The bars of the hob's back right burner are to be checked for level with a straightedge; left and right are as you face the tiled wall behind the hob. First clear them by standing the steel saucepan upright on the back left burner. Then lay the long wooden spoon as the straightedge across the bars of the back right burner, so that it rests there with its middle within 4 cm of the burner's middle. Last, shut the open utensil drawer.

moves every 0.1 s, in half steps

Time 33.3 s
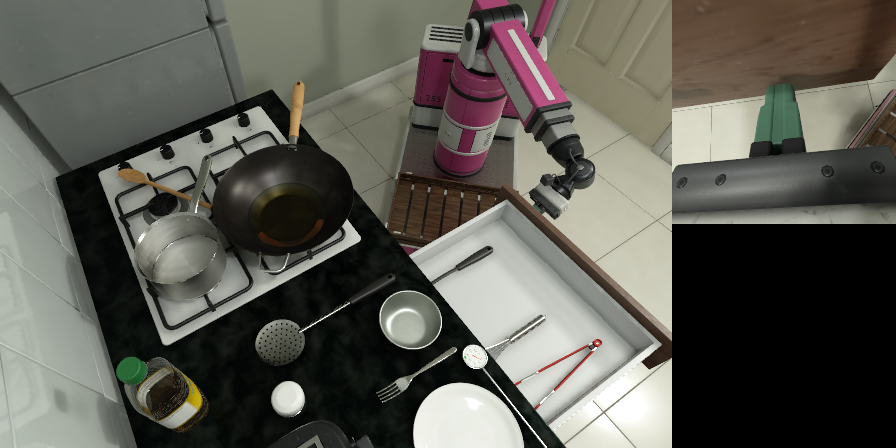C555 R623762428426550455449500586000e652734473

R438498463
R423498452501498502500
R410498444
R405498441500500500500
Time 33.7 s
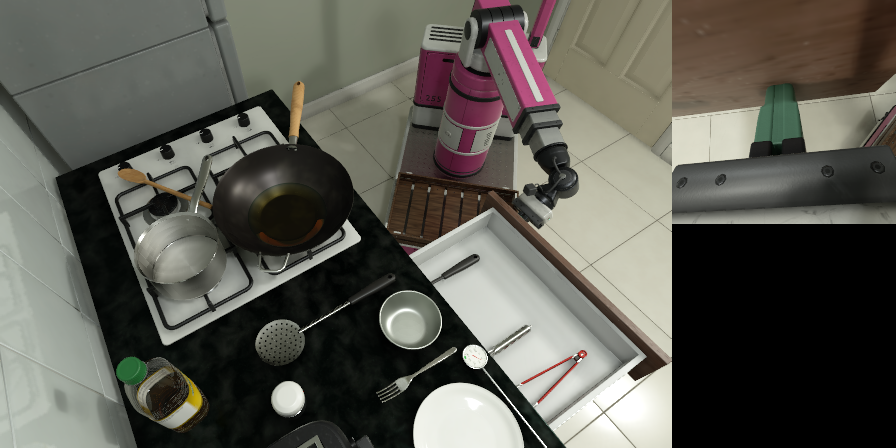C555 R607762419426550455448500585000e640734465

R405498441
R406498442
R406498442
R406498442
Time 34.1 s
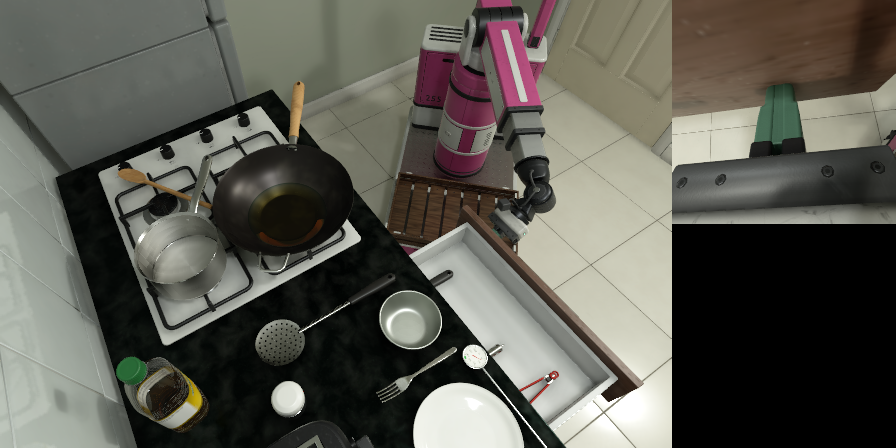C555 R588762407426550455448500585000e624734454

R406498442
R408498441
R408498441
R405500441
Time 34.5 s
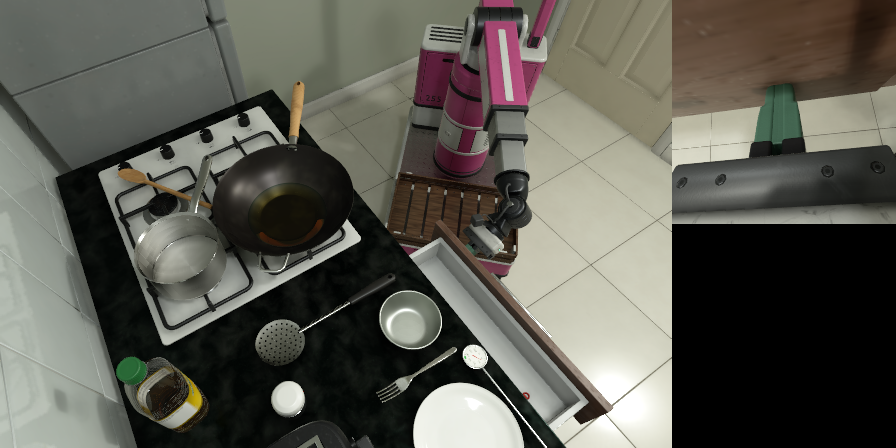C555 R571762397426550455448500585000e608734442

R405500441
R406500442
R409498443
R415498448
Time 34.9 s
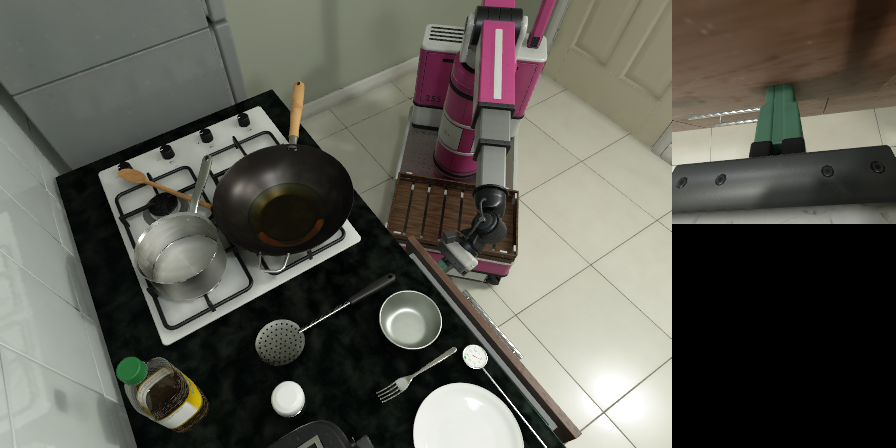C555 R549762384426550455448500585000e591734430

R423498452
R436498460
R445498466
R458498473
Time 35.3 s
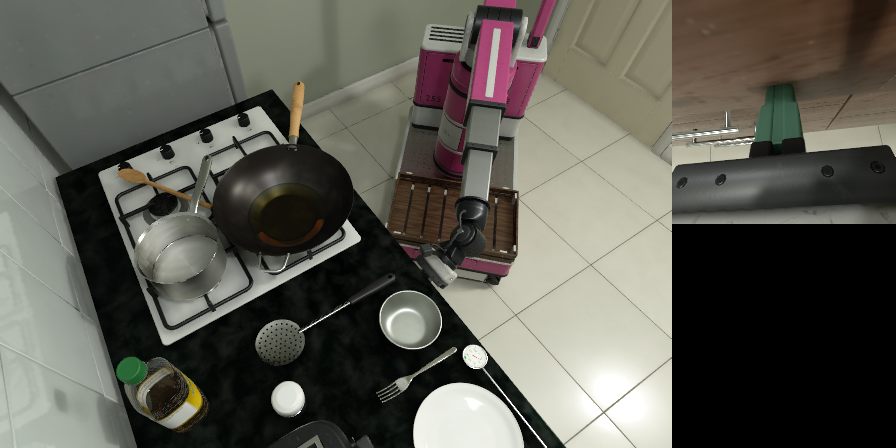C555 R536762375426550455448500586000e578735421

R470498482
R483500490
hold
hold
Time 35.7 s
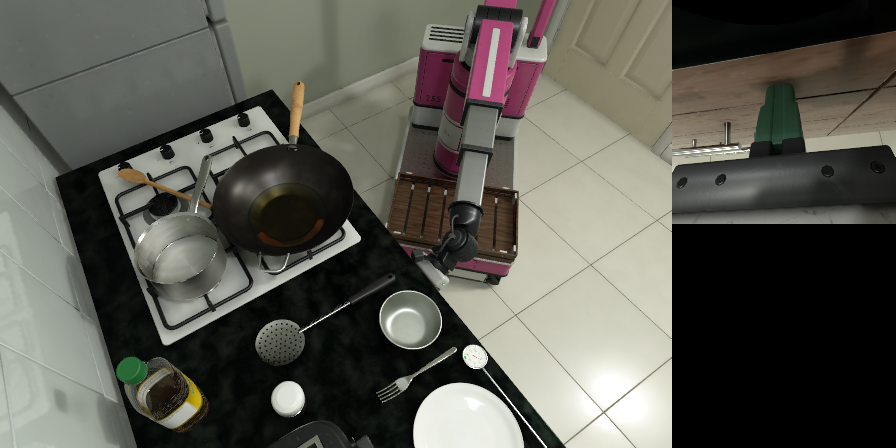C555 R531762373426550455448500585000e575735418

hold
hold
hold
R503498500
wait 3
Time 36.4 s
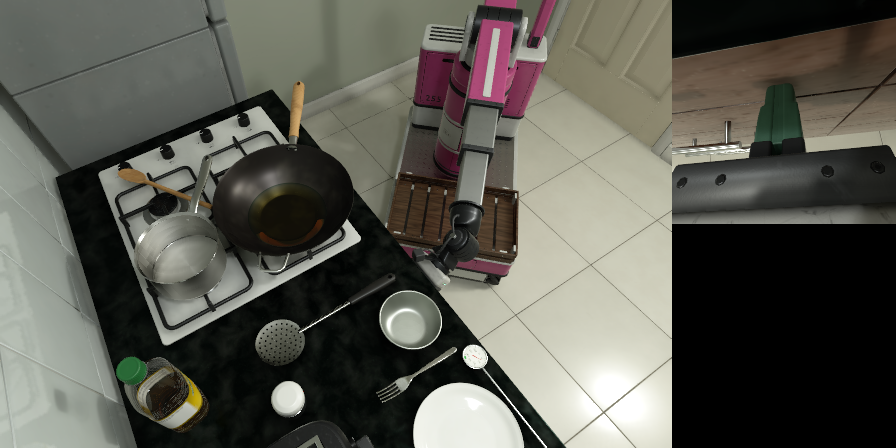C555 R532762373426550455448500586000e575735419

R512498506
R527498517500500500529
R550492531
R564486540500500500540
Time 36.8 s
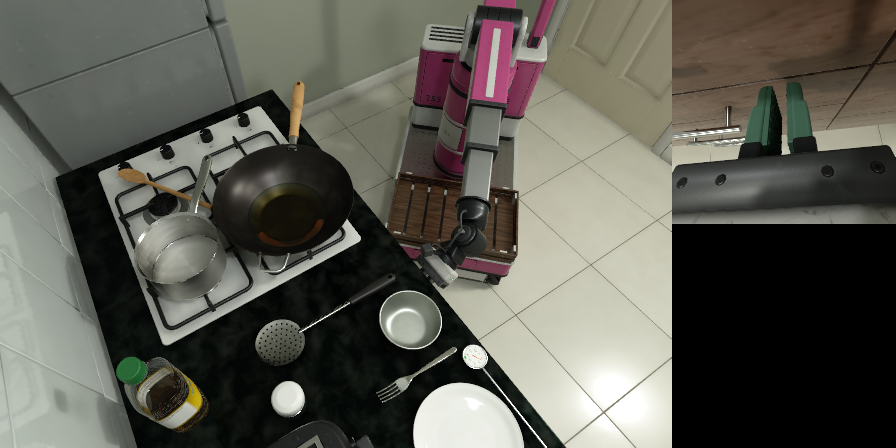C555 R537762376426550455448500585009e580734422

R573480546500500500540
R570478545500500500540
R555480534500500500540
R535486521500500500517
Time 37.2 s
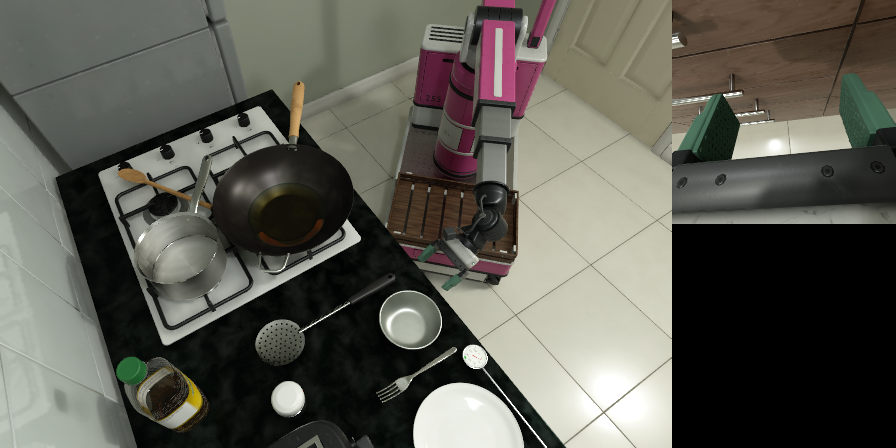C555 R551758385426550455448500586089e592731431

R517494510
hold
hold
R499498498
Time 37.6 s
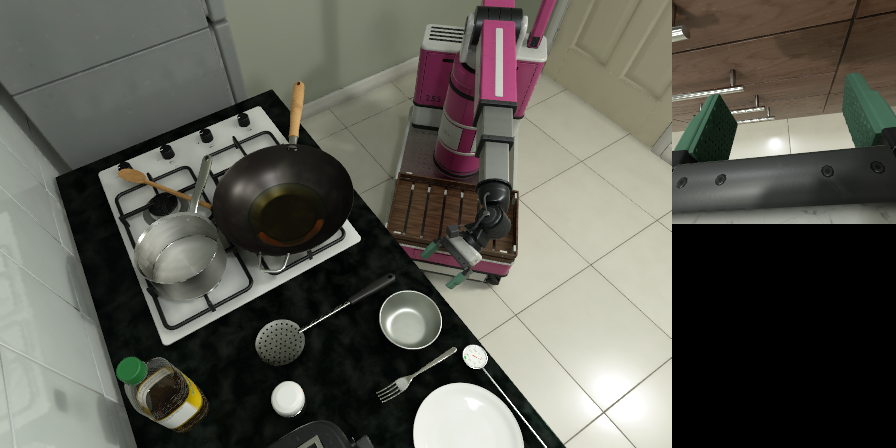C555 R553757386426550455448500586094e594730432

hold
hold
hold
hold
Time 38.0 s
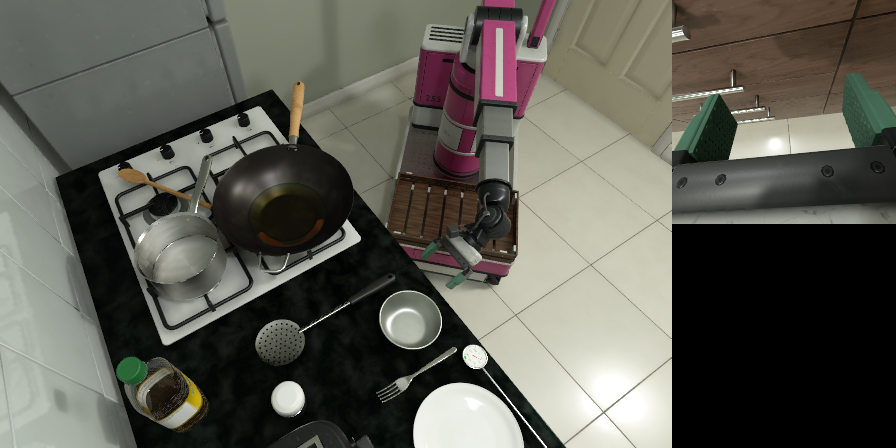C555 R553757386426550455448500585094e594730432

hold
hold
hold
hold
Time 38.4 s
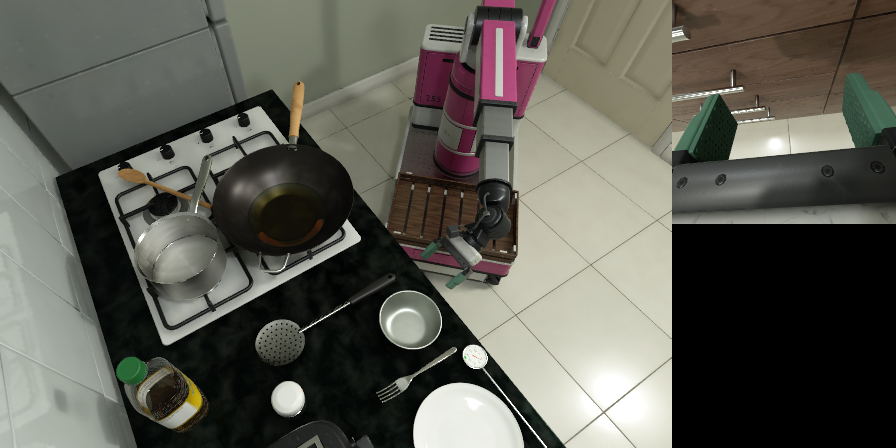C555 R553757386426550455448500585094e594730432

done
